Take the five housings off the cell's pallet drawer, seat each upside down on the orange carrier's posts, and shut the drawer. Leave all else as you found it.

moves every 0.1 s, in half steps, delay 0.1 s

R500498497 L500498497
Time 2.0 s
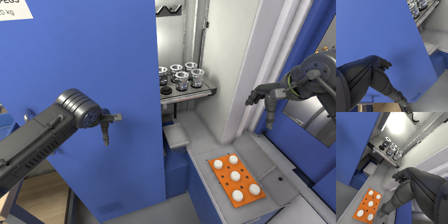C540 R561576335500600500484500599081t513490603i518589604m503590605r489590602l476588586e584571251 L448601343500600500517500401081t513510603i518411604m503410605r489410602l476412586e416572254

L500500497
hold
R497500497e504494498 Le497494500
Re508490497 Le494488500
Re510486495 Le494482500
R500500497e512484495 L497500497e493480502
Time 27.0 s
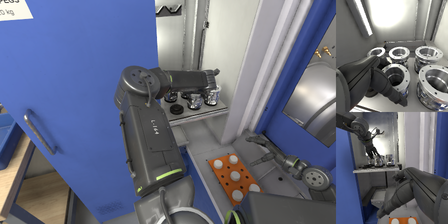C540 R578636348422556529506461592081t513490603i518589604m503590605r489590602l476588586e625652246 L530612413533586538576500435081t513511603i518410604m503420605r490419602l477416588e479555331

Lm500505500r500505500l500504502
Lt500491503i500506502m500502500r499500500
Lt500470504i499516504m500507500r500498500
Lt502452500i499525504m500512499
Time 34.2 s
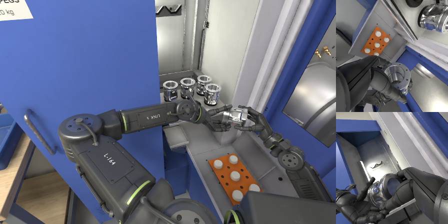C540 R564605362407505537531454583065t512503606i518584606m503577605r489578602l477580590e623649265 L554604365598487515488401489081t513507604i518408603m503417606r490418602l477420590e447576313

Lt499505498i500494494l500493496
Lt500499500i500496494
Lt500498501i500497494l499497498
R507496495 L495500496i500500501
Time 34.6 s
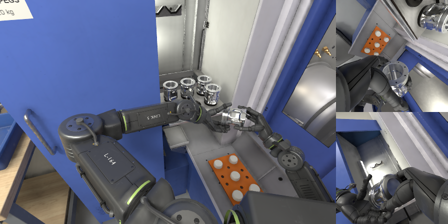C540 R564605362407505537531454583064t510503605i518583606m502577605r489578602l477580590e623649265 L554604365598487515488401489081t512517600i518402598m503405603r490405599l477410584e447576313

R516494490 L488502495i500504505
R534502485498500496500t506539496i498476502m502483498 L477500496502500504500i500507506l500499499
R551514478496500489500 L468498504505500512500
R562540474491500477500 L468494520513502524500l500499499
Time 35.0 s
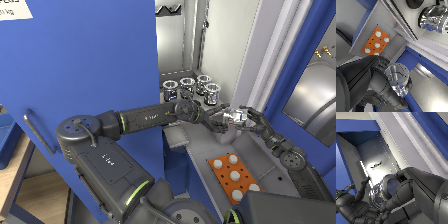C540 R566605361407506537531454584064t509503605i518583606m502577605r489578602l477580590e625649264 L552605365598487515489401489081t512516600i518403600m503405603r490405599l476408583e446576312

R565570474487498460500t507540496 L478490539519502540500
R562594477480498446500 L489484556526502553500
R558610478478496436500 L497478568529502562500
R557616480476498432500 L500476574531502566500
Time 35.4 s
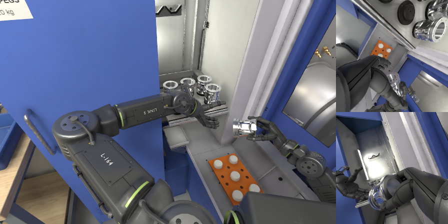C540 R577617357411528535520456587065t512502606i517583606m503576606r490578602l477580590e640645259 L547604371599506513509403479081t512515600i518406602m503405603r490405599l477410584e448572313

R555618479476496430500 L503476574532502567500e568436550
R554618477476498430500 L503476574532500567500e578434548
R552618479475498431500 L504476572534500565500e583436544
R551620480475498431500 L504476572534500565500
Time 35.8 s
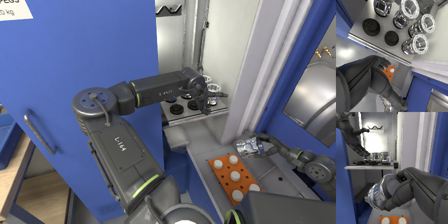C540 R587640353431567526502465594065t513502606i517583606m503576606r490578602l477580590e651640256 L547602384590542515544419461081t512515600i518406602m503405603r490405599l477410584e459561322

R551620480475496431500 L504478572535502567500
R548620481476496430500 L504480572534502568500
R547622479476498432500t502540495 L506480570534500568500
R541616483479498438500 L507480566532500564500
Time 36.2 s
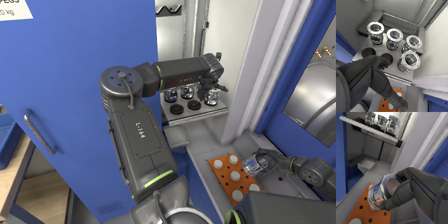C540 R597663349465593513488482598065t514502606i517583606m503576606r490578602l477580590e653638257 L547599398567570525570452447081t512515600i518406602m503405603r490405599l477410584e474552328

R534608485483498449500 L506482563530500560500
R523588488487498463500 L504486551527502549500
R512562492 L503492534518500534500
R504534495 L501494517512500520500
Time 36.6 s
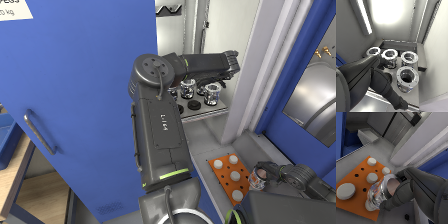C540 R604684347496600501484498599064t513503606i517583606m503576606r490578602l477580590e650640259 L547597410539584538580490441081t512515600i518406602m503405603r490405599l477410584e489548332

R500514497500500497500
R497502497
L498500499
Rt501539496i500477502
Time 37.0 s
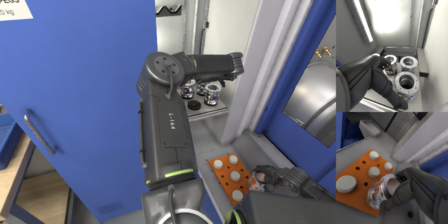C540 R605689346500600500484500599064t513503606i517583606m503576606r490578602l477580590e649640259 L547596413532585542580500440081t512515600i518406602m503405603r490405599l477410584e493547332

hold
L500498497
hold
R498494499
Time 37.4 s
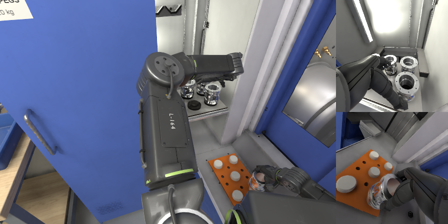C540 R605689346500600500484500599064t512503606i518583606m504576606r490578602l477580590e649640259 L547596413532585543580500440081t512515600i518406602m503405603r490405599l477410584e493547333

R497494500
hold
R498494499
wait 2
R500502497 L502506501
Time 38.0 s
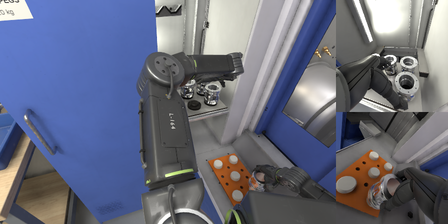C540 R605689346500600500484500599064t512503606i518583606m504576606r490578602l477580590e648640259 L547596413532585543580500440081t512515600i518406602m503405603r490405599l477410584e494547333

R501508496 L503518508
R501520493502500501500 L509536518
R504528493 L514548527
R502534494 L517556530
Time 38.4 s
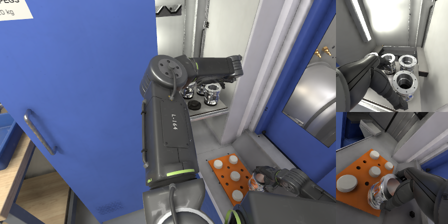C540 R605691346500600500484500599064t512503606i518583606m504576606r490578602l477580590e648641259 L548600415532585542580500440081t512515600i518406602m503405603r490405599l477410584e495549334

R501534496 L518556528
R500532497 L515546523
R500528497 L511534515
R498520499500500500500 L506520508
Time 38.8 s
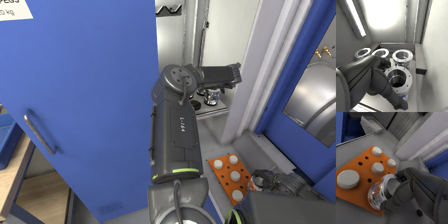C540 R605698346499600501484499599064t512503606i518583606m504576606r490578602l477580590e647642257 L551610420532585542580500440081t512515600i518406602m503405603r490405599l477410584e501556336

R498512499 L503510503
hold
hold
Rt504539496m500483499
